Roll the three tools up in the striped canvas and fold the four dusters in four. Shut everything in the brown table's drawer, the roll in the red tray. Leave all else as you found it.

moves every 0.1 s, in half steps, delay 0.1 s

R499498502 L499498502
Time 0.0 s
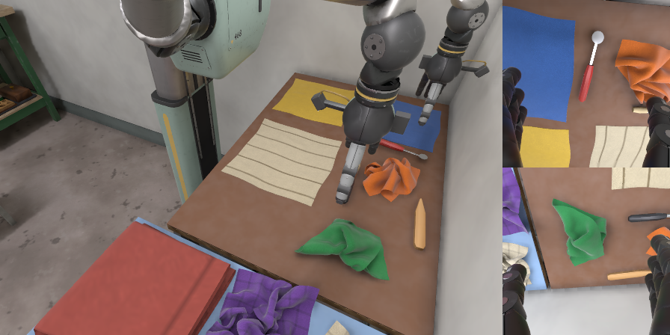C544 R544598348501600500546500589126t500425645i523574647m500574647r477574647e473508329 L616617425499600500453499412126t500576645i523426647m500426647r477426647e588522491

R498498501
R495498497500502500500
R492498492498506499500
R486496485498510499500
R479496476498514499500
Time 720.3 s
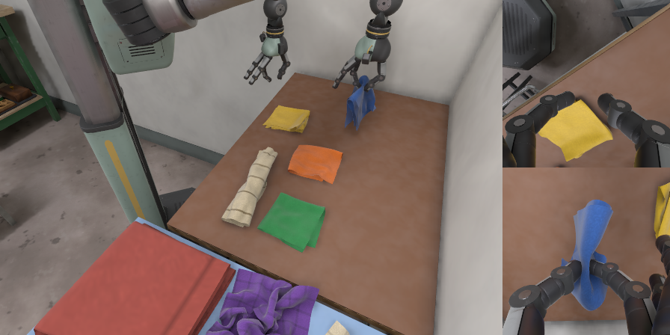C544 R579613451500600500409500541001t500488645i523577645m500507647r477578645e527523402 L517634503502600495592500539024t500522645i523397629m500480647r477397629e479534564

R420488496501484502500
R422494493501484502500
R420498494501482502500
R420498494501482502500
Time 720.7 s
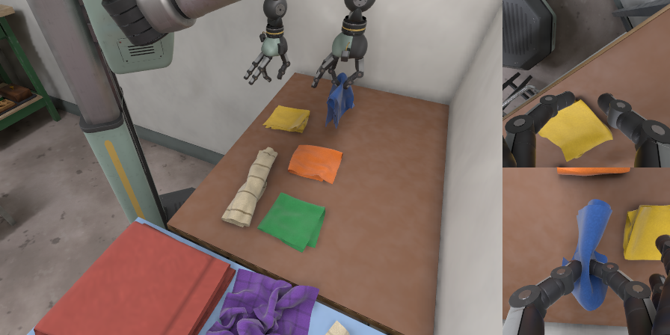C544 R562611450500600500405500530001t500488645i523577645m500507647r477578645e525518390 L517634503502600495592500539024t500522645i523397629m500480647r477397629e479534564

R420498494500484500500
R418500494500484500500e492492477
R420500494501484502500e490480484
R420498494499482502500e487474489
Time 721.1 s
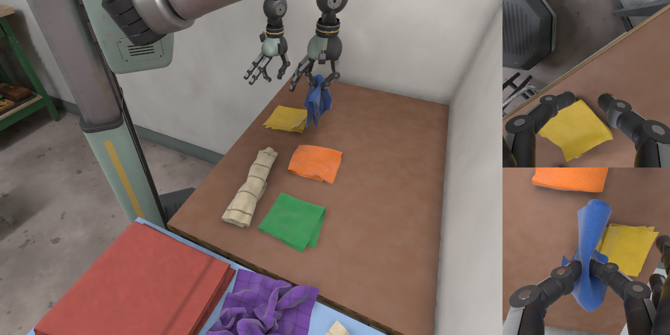C544 R544611448501600500402500517001t500488645i523577645m500507647r477578645e523516382 L517634503502600495592500539024t500522645i523397629m500480647r477397629e479533564

R422500493499484502500e489482490
R421502491500484500500e493492487
R421502491500484500500
R421502491501484502500
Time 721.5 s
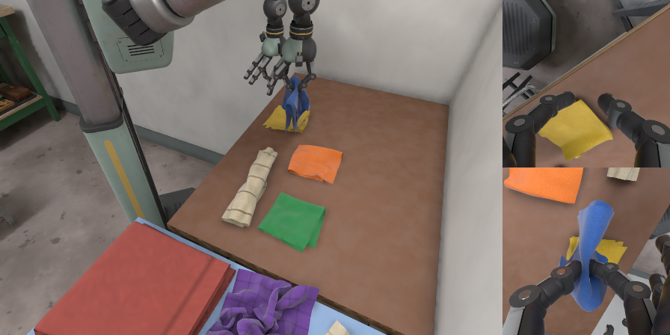C544 R527612446501600500400501505001t500488645i523577645m500507647r477578645e520512379 L517634503502600495592500539024t500522645i523397629m500480647r477397629e479533564

R419502492501484502500
R421504491501484502500
R424504493500484500500e500494508
R436502494500486500500e501492512
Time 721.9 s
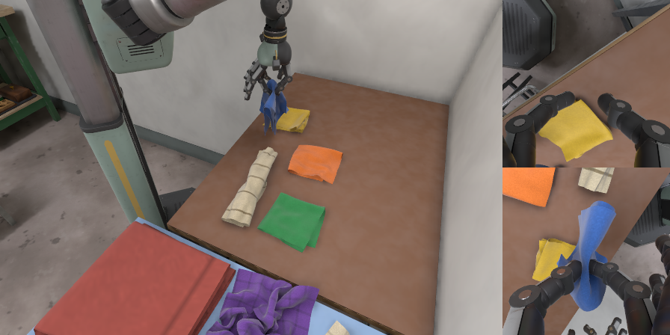C544 R510613444500600500400500493001t500488645i523577645m500507647r477578645e520512377 L517634503502600495592500539024t500522645i523397629m500480647r477397629e480533564

R453502496499490502500e503498510
R475502498
hold
hold
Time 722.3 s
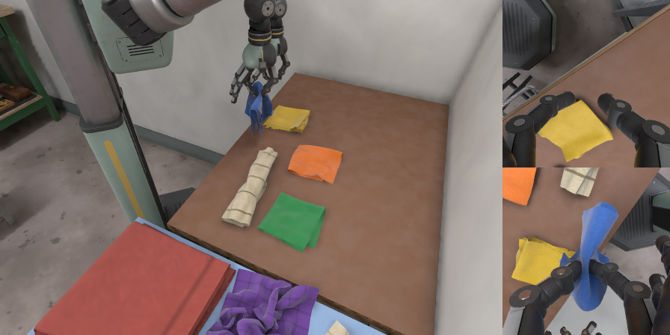C544 R502613443500600499401500487001t500488645i523577645m500507647r477578645e520511379 L517634503502600495592500539024t500522645i523397629m500480647r477397629e480534564

hold
hold
B499500498
B497500491
